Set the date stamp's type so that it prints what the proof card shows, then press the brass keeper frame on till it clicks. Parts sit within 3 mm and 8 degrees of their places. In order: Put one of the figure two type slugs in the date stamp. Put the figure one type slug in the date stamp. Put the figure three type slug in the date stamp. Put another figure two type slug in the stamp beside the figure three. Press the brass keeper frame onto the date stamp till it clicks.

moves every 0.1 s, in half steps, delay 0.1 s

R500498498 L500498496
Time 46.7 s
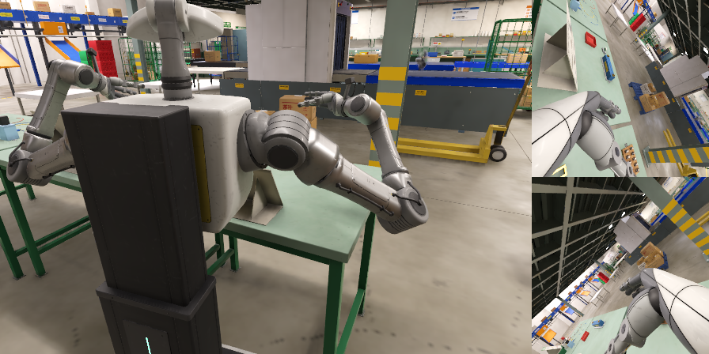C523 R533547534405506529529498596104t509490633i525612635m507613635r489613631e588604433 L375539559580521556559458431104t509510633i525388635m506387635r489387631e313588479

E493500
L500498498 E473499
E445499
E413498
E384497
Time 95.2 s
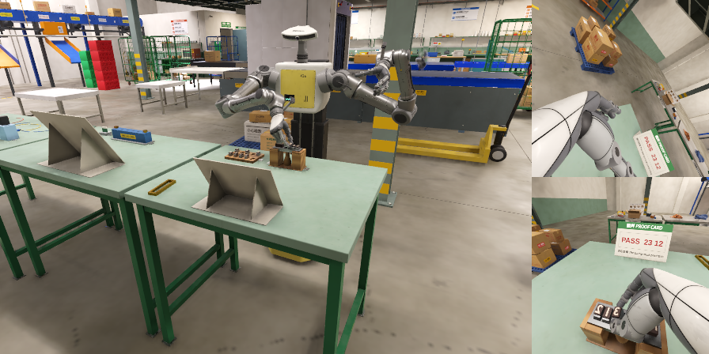C523 R523608600553583480454507411012t515531634i517570635m507549568r488546560e441581687 L605539600412521457452458577104t509510633i525388635m506387635r489387631e678588671

R494506514475500486500t500509498i501492498
R496506511484500490500t500511497i501490497
Rt500509498i501492498
Rt500506499i501494499
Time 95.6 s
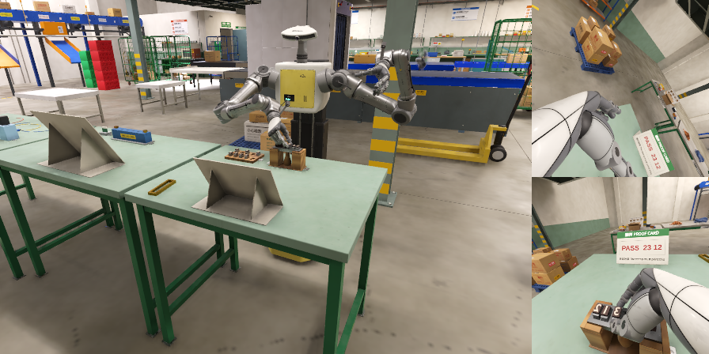C523 R523609601558576470454500411011t516532634i516570635m507549568r488546560e438588693 L605539601412521457452458577104t509510633i525388635m506387635r489387631e678588671

Rt500506499
Rt500504499i501495499
R497496504t500502499i500498499
Rt500499500i500500499
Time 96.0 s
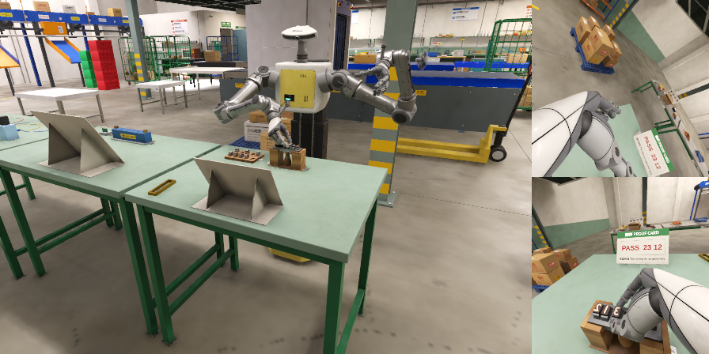C523 R523609601558576470454500411012t515532634i517570635m507549568r488546560e438588693 L605539601412521457452458577104t509510633i525388635m506387635r489387631e678588671

R499496503
Rt500499500i500501500
hold
R499496503t500497500i500503501
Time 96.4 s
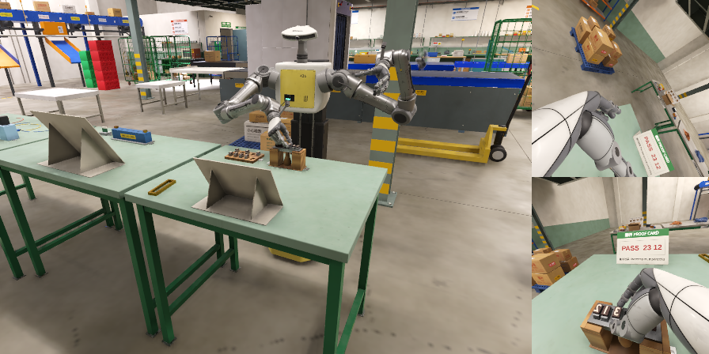C523 R523608601558576470454500411014t515530634i517572635m507549568r488546560e438588693 L605539601412521457452458577104t509510633i525388635m506387635r489387631e678588671

R499488503t499495500i500505500m500499503r500499503
R499476503t499495500i500505500m500499506r501498506
R498458505501502502500m500500506r501497507
R495442507504508507500t500498500m500500506r500499506
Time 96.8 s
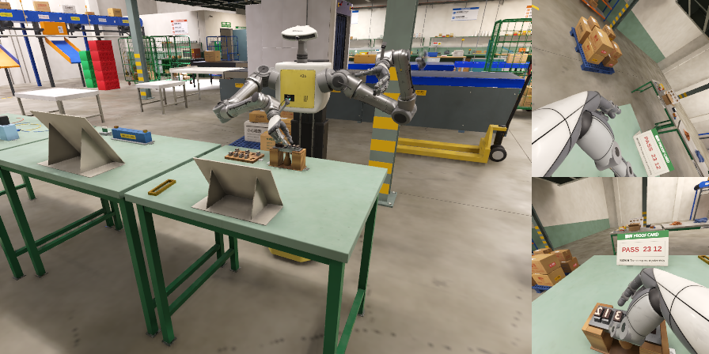C523 R523604601558576470454500411021t514525634i517577635m507548574r489544566e437585692 L605539600412521457452458577104t509510633i525388635m506387635r489387631e678588671

R484446512515524521500m500499505r500500505
R471460519526542534500m500499504r500500503
R464476522533558539500e554394429
R462488523537568538500m500500502e565368428
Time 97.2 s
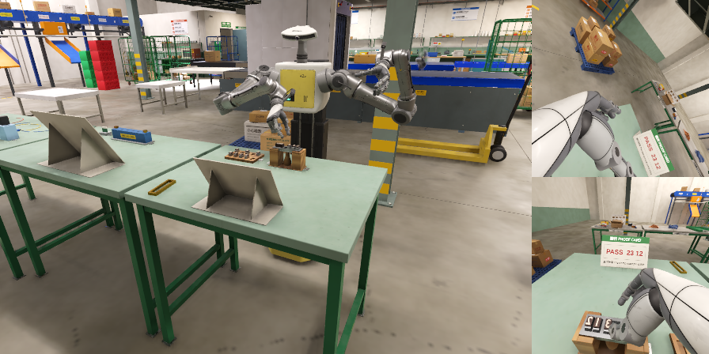C523 R516596605533590471431502428022t514524634i517577635m507547579r489543571e443569681 L605539601412521457452458577104t509510633i525388635m506387635r489387631e678588671

R455492522538576530500e572364438
R449492523537580524500e574378452
R445494525534582514500e568402466 Le497500499
R442496527529584508500e555422480
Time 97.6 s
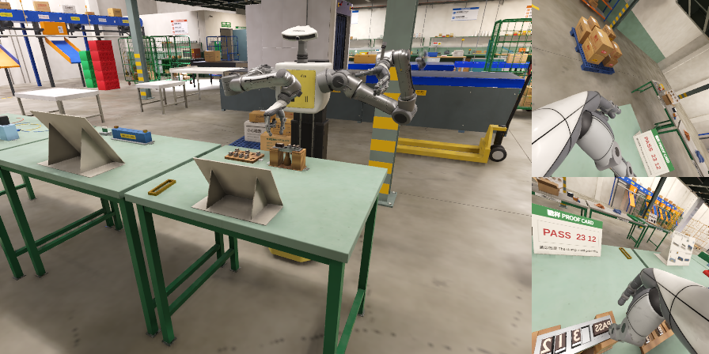C523 R505596610505599485403501477022t514524634i517577635m507547580r489543571e456544671 L605539600412521457452458577104t509510633i525388635m506387635r489387631e678587671

R440500528521586503500e543434488
R439504526516588501500e536448491
R439508526513590498500e522468496
R440514528510590497500e509484500
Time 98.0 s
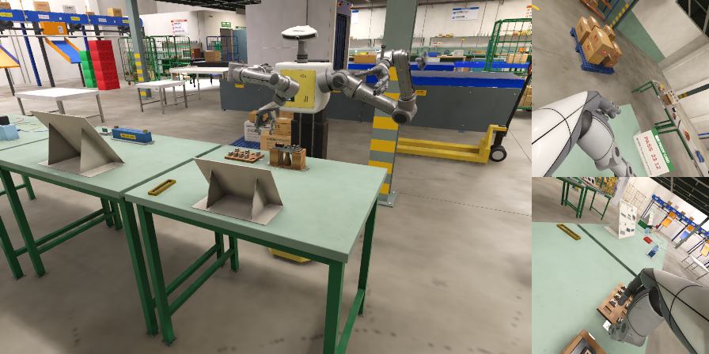C523 R492597615499600497408500540022t514524634i517577635m507547580r489543571e462533670 L605539601412521457452458577104t509510633i525388635m506387635r489387631e678587671

R440524528505590497500e498498501
R442528527504590498500e492504502
R445532528501588497500e480506505
R446534527501588497500e473506509
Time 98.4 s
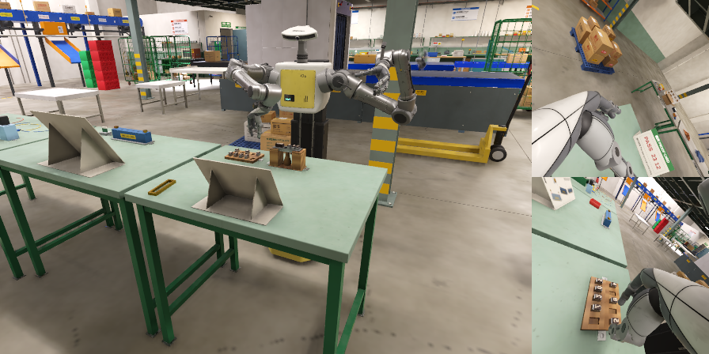C523 R481603621499600500452500588022t514524634i517577635m507547580r489543571e459532671 L605539600412521457452458577104t509510633i525388635m506387635r489387631e678588671

R445536525501590497500e462520512
R445536525500590500500e445536520
R446542527500588500500
R452546524499582498500
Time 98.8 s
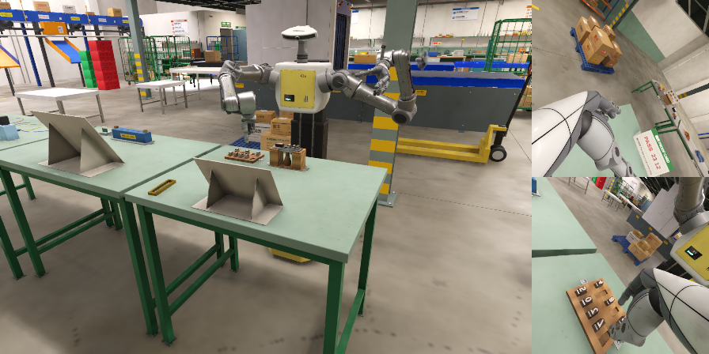C523 R470611625499600500515500599022t514524634i517577635m507547580r489543571e447537676 L605539601412521457452458577104t509510633i525388635m506387635r489387631e678588671

R465546520499560498500
R480544514499536498500
R493534508499518498500
R497526504
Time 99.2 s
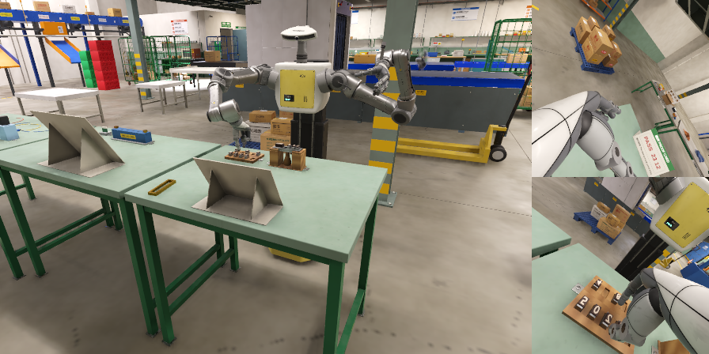C523 R465620628500600500545500589022t514524634i517577635m507547580r489543571e439544681 L605539601412521457452458577104t509510633i525388635m506387635r489387631e678588671

R497516504500500500500
R497510504
hold
R499502503
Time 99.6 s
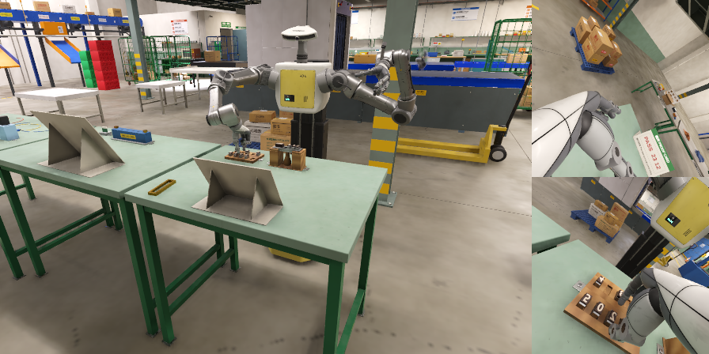C523 R465623628500600500545500589022t514524634i517577635m507547580r489543571e439546680 L605539601412521457452458577104t509510633i525388635m506387635r489387631e678588671

hold
hold
R499508503
R499518503t500501500i499499500
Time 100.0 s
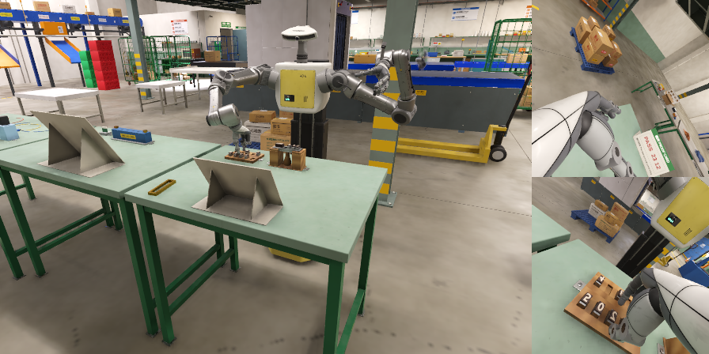C523 R465624628500600500545500589022t514524634i517577635m507547580r489543571e439547680 L605539601412521457452458577104t509510633i525388635m506387635r489387631e678588671

R499520503t500502500i500498500
R499516503t501507499i501493499m500500498r500500498
R500512504t500502500i500498500m499500500r500500501
R500508504t500503500i499496500m500500501r500500501
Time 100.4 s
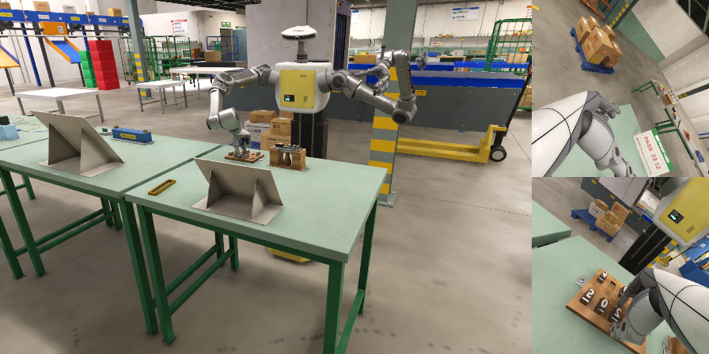C523 R465628628500600500545500589015t515529633i517573635m507547579r489543570e440549680 L605539600412521457452458577104t509510633i525388635m506387635r489387631e678588671

R499504503t501505501i500494501m500500501
Rt501509500i500490500
Rt500503500i501494499
R499502503t501509497i502488496m500500497r500500497
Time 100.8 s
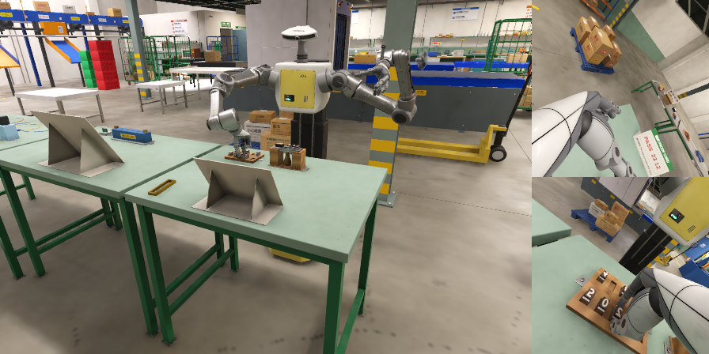C523 R465628628500600500545500589011t515532635i516570636m507547580r489543571e440550680 L605539601412521457452458577104t509510633i525388635m506387635r489387631e678588671

Rt501516495i503483494
Rt501517495m500500496r500500497
Rt501517495i502484495m500500497r500500497
R499498503t501517495m500500497r500500497
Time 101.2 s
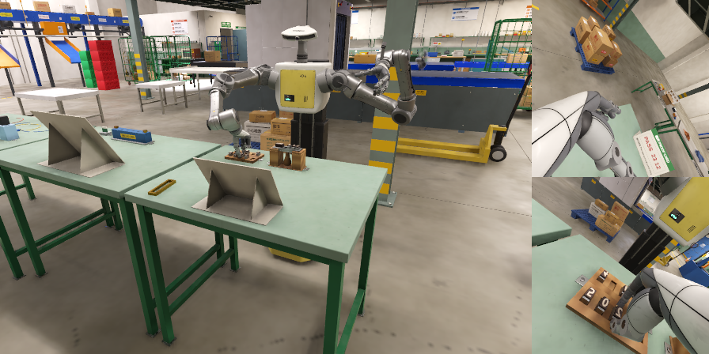C523 R465629628500600500545500589010t516532634i517569635m507547576r489543568e440550680 L605539601412521457452458577104t509510633i525388635m506387635r489387631e678588671

R499490503t501517495m500500497r500500497
R499478503t501517495m500500497r500501497
R501454502500496500500t501517495m500500497r500501497
R507434501499488498500t501517495m500500497r500501497
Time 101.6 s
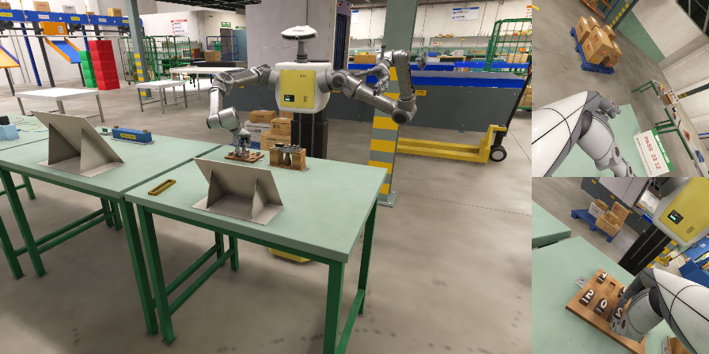C523 R465624628500600500544500590010t516532634i516569635m507547572r489544563e440547680 L605539600412521457452458577104t509510633i525388635m506387635r489387631e678588671

R520430495496460497500t501517495m500500497
R532438488496430497500t501517495m500501497r500501498
R543448483496414497500t501517495
R547454481497412495500t502517495r500502499e569454468
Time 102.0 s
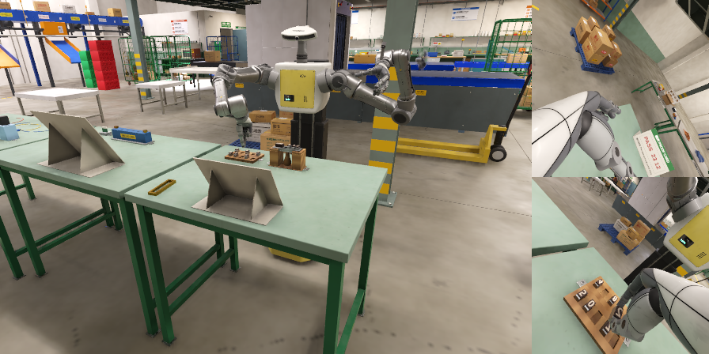C523 R471611625503600498502502600010t516532634i516569635m507548568r489545561e447537676 L605539600412521457452458577104t509510633i525388635m506387635r489387631e678588671

R544458480499410494500t502517495m500501499e569452472
R542458481500410496500t501517495
R545460482500410496500t501517495
R548462480499410494500t501517495
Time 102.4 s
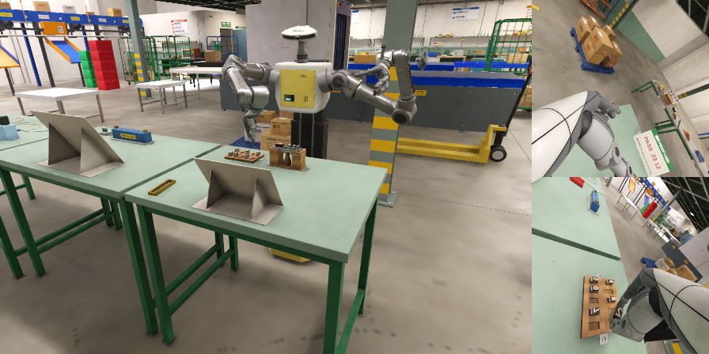C523 R481602620508600501439504580011t516532634i516569635m507549567r489547560e459526672 L605539601412521457452458577104t509510633i525388635m506387635r489387631e678588671

R550466479502410495500t501517495
R551472477502412495500t501517495
R553476476502412495500t501517495
R555482475503410496500t501517495
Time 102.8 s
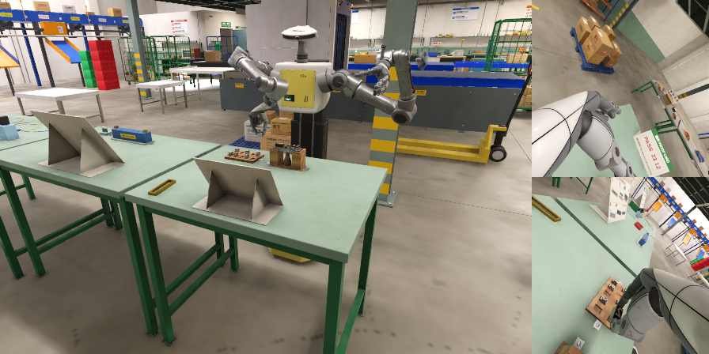C523 R492596615509599509403507525011t516532634i516569635m507549567r489547560e467517672 L605539600412521457452458577104t509510633i525388635m506387635r489387631e678588671

R557488476505410497500t501517495
R559494475505412497500t501517495
R561496474503412496500t501517495
R559498475504410498500t501517495
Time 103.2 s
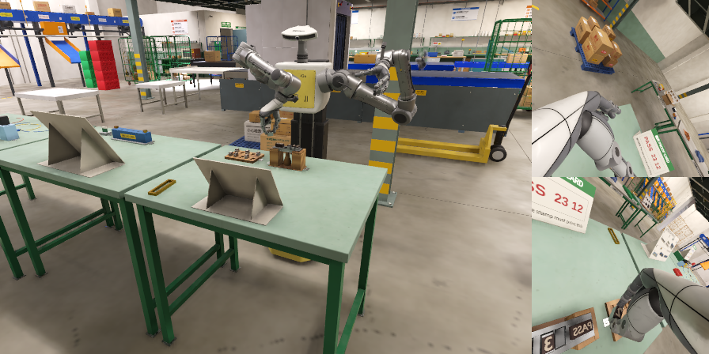C523 R505595609501598518409509460011t516532634i516569635m507549567r489547560e472513671 L605539600412521457452458577104t509510633i525388635m506387635r489387631e678588671

R560498477504412498500t501517495
R560502477504416498500t501517495
R553510480502436499500t501517495
R541520484502460499500t501517495
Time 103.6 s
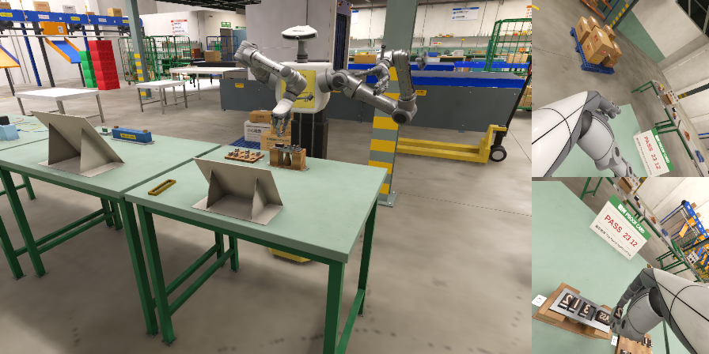C523 R516596604489597520446511416011t516532634i516569635m507549567r489547560e474513671 L605539601412521457452458577104t509510633i525388635m506387635r489387631e678588671

R525524492499480498500t501517495
R510522497t501517495
R503516501499500498500t501517495
R501510502t501517495
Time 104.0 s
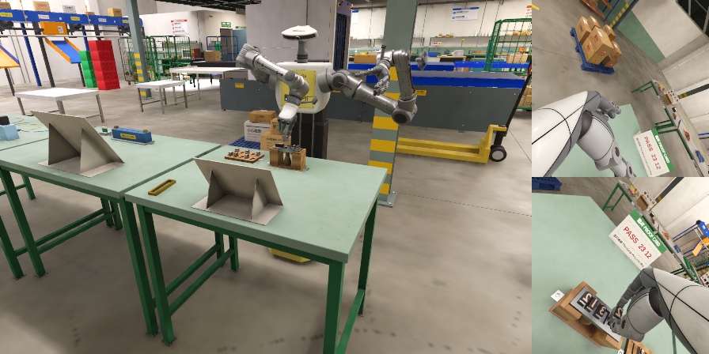C523 R520601602488597519454511412011t516532634i516569635m507549567r489547560e476516670 L605539600412521457452458577104t509510633i525388635m506387635r489387631e678588671

Rt501517495
R499500503t501517495
Rt501517495
Rt501517495
R497500504t501517495
R497508504t501517495
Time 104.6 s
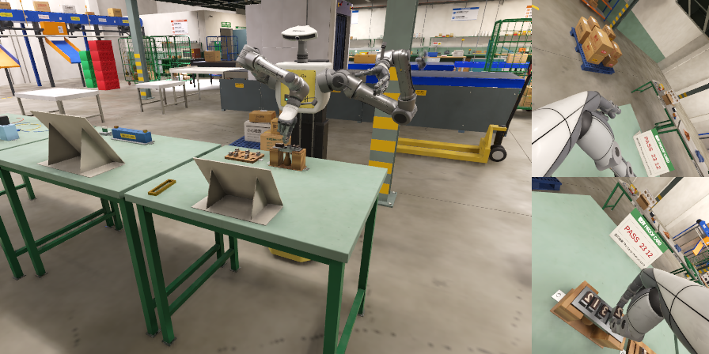C523 R520601602488597519454511412011t516532634i516569635m507549567r489547560e476517669 L605539601412521457452458577104t509510633i525388635m506387635r489387631e678588671

R499516503t501517494
R500518504t501517494
R500516504t501517495
R497514504t501517495
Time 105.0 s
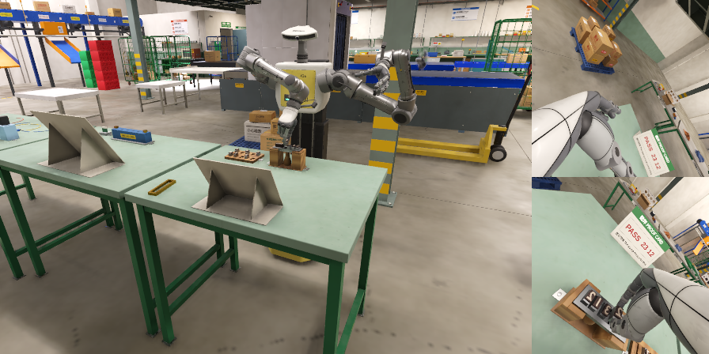C523 R520605602488597519454511412011t516532633i516569635m507549567r489547560e476519669 L605539600412521457452458577104t509510633i525388635m506387635r489387631e678588671

R498510501t501517495
R500506500t501517495
R501502497497500499500t501517495e510502497
R498502501487500493500t501517495
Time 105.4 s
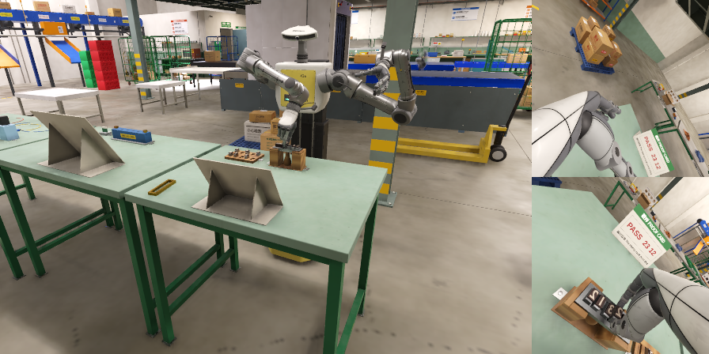C523 R520607602488598519454511412011t516532634i516569635m507549567r489547560e477520668 L605539601412521457452458577104t509510633i525388635m506387635r489387631e678588671

R495502507479500488500t501517495
R491504513474500484500t501517495
R493504513477500485500t501517495
R496502509486500489500t501518495
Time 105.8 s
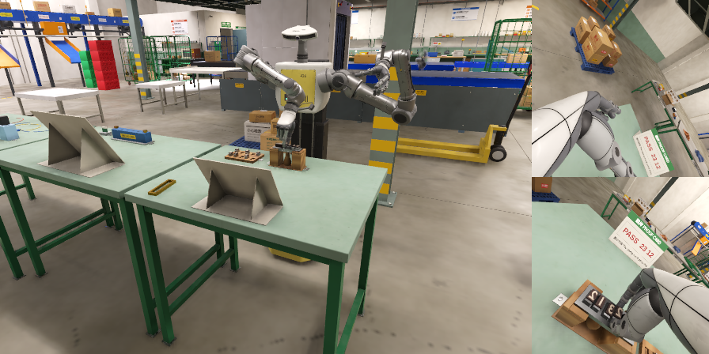C523 R520608602495600506454503411011t516532634i516569635m507549567r489547560e472517670 L605539601412521457452458577104t509510633i525388635m506387635r489387631e678588671

Rt501518495
R500498504t501518495
Rt501517495
Rt501513497i502488497
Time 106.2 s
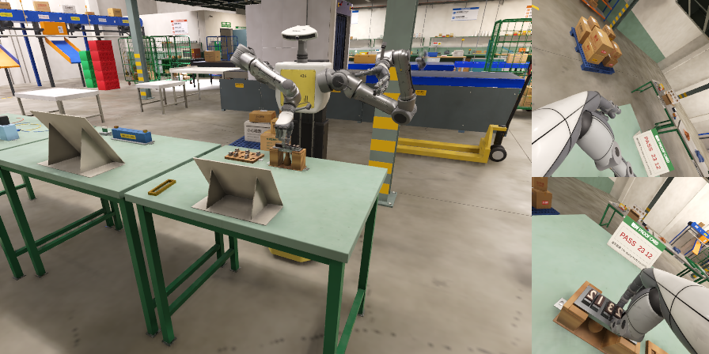C523 R519609603500600500454500411011t516532634i516569635m507549567r489547560e469516671 L605539600412521457452458577104t509510633i525388635m506387635r489387631e678588671

Rt500504499i501496499
R499496503t500499500i500501500
hold
Rt500499500
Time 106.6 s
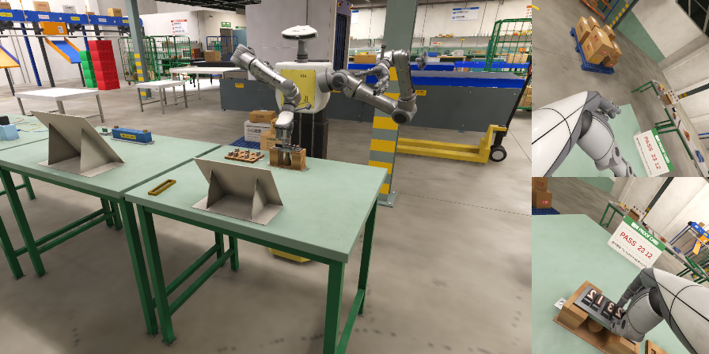C523 R519608603500600500454500411013t515531634i516571636m507549567r489547560e469516671 L605539601412521457452458577104t509510633i525388635m506387635r489387631e678588671

Ri500501500
R500496504t500497500i500503500
R500486504t499493500i500507500m500499504r500499503
R499472503t499494500m500498507r500497506
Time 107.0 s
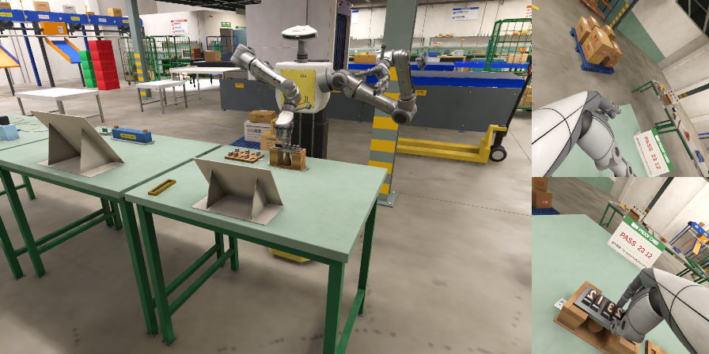C523 R520608603500600500454500411016t515529634i516573636m507549568r489547560e469515672 L605539600412521457452458577104t509510633i525388635m506387635r489387631e678588671

R499462503m500498508r500497507
R497456504i500501500m499499507r500498507
R497460504m499500505
R499470503r500500503
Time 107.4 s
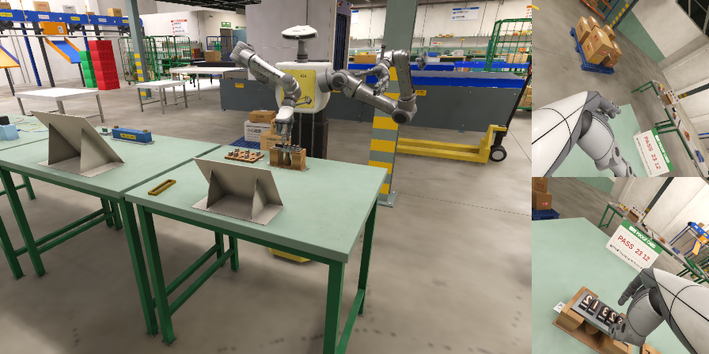C523 R519600603500600500454500411022t514524634i516578636m507546577r489543569e468511673 L605539601412521457452458577104t509510633i525388635m506387635r489387631e678588671

R499482503m500501502
hold
R499498503
Rm500500501
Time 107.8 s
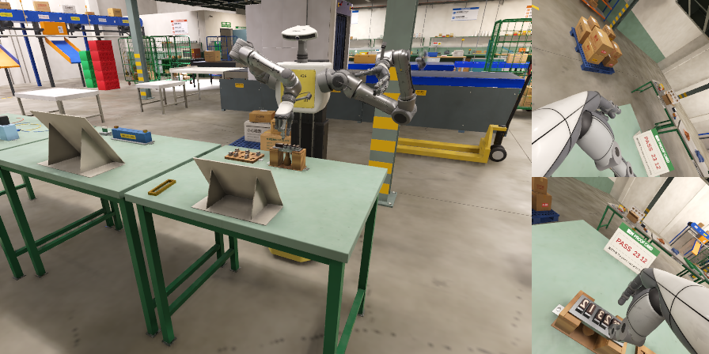C523 R519597603500600500454500411023t514524634i516578636m507547579r489543571e467510674 L605539600412521457452458577104t509510633i525388635m506387635r489387631e678588671

B501500501
B506500507
B515501517
B527503530
B537504541
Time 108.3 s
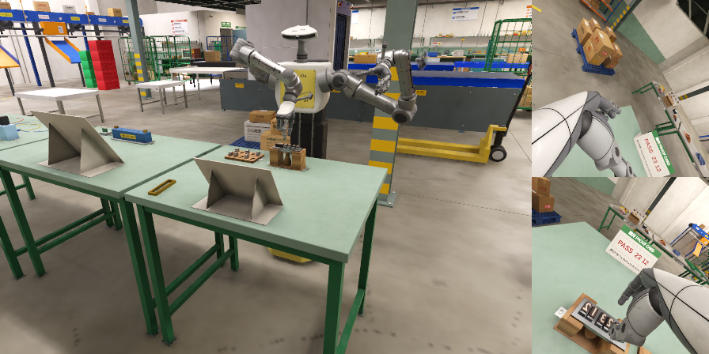C523 R523597598500600499458500409023t514524634i516578636m507547580r489543571e469510664 L609539599414521454449458575104t509510633i525388635m506387635r489387631e680588671

B544505550
B550506556
B553506559
B553506560
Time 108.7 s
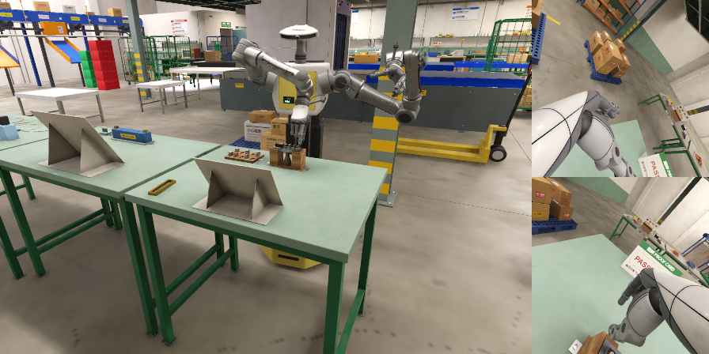C523 R541598576500600500472500404023t514524634i516578636m507547580r489543571e479510631 L626539589422521441439458567104t509510633i525388635m506387635r489387631e685588672

B549506557
B545505551
B537504543
B528503532
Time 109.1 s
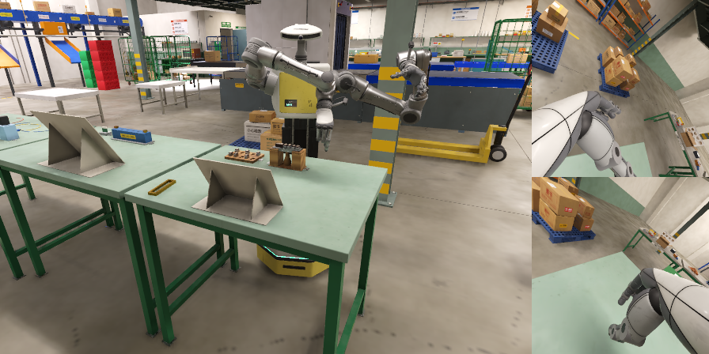C523 R564598556500600500488500401023t514524634i516578636m507547580r489543571e492510603 L645539583432521429429458556104t509510633i525388635m506387635r489387631e690588675

B517502519
hold
hold
hold
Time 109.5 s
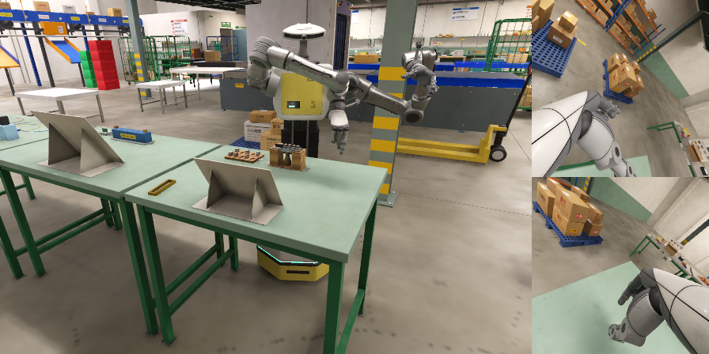C523 R571598551500600500493500400023t514524634i516578636m507547580r489543571e496509597 L651539583436521426426458552104t509510633i525388635m506387635r489387631e691588676

hold
hold
hold
hold
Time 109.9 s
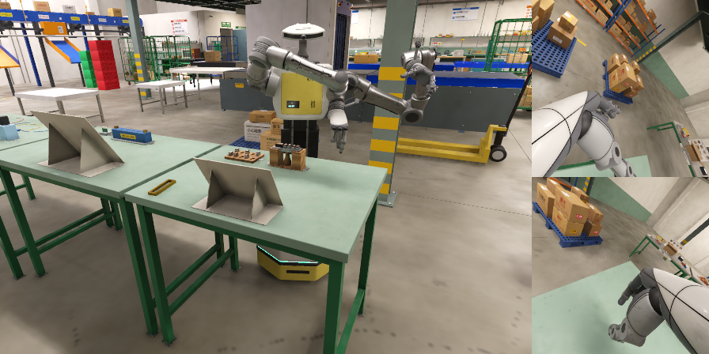C523 R571598551500600500493500400023t514524634i516578636m507547580r489543571e496510597 L651539583436521426426458552104t509510633i525388635m506387635r489387631e691588676

hold
hold
hold
hold
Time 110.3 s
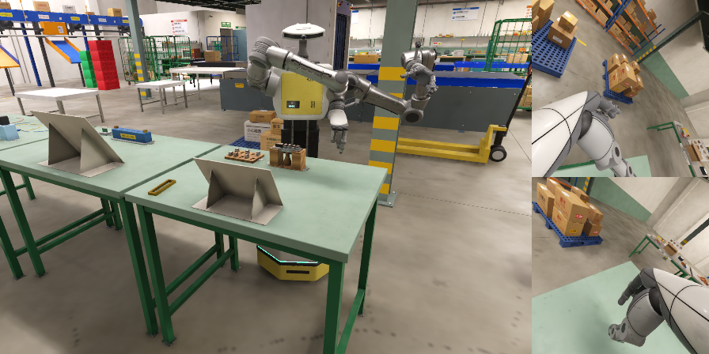C523 R571597552500600500493500400023t514524634i516578636m507547580r489543571e496510597 L651539583436521426426458552104t509510633i525388635m506387635r489387631e691588676

Rt499495501i501506501m500500507
Rt497484502i501518502m499504526
Rt496474500i504526500m498530547
Rt496473498i506526498m500554544
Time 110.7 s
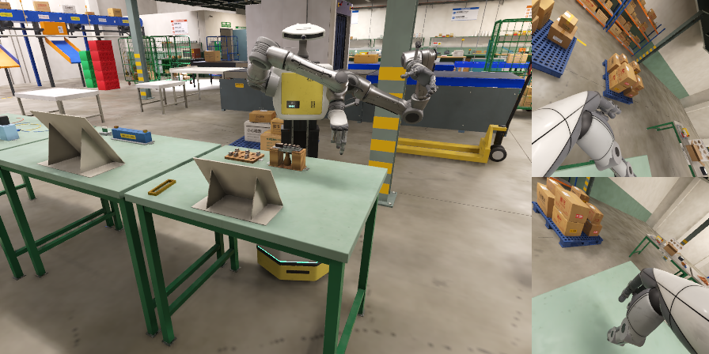C523 R571598552500600500493500400041t512513636i517591638m506548599r489543571e496510597 L651539583436521426426458552104t509510633i525388635m506387635r489387631e691588676

Rt497482497i507516497m501554525
Ri505507499m502537507
Rm501517501
hold
